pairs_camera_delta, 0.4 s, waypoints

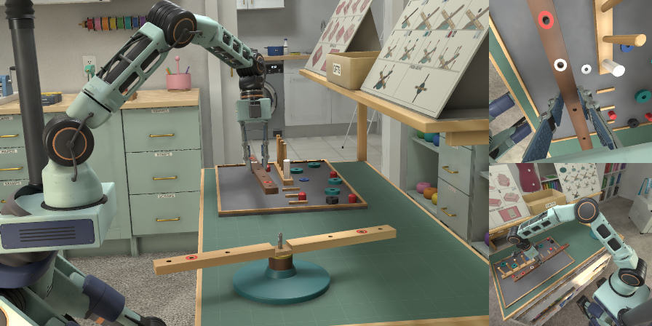R 35 0 1672, 6 100 3, 99 -7 10, 31. Base. Camera 1204, -4 -97 -22

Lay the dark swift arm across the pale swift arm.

position x=+3 y=+5 z=-151 rotation rx=-3.4 ry=-4.1 rz=-1.6 grip=-13 | base forward=+0 left=+0 turn_left=+0.0
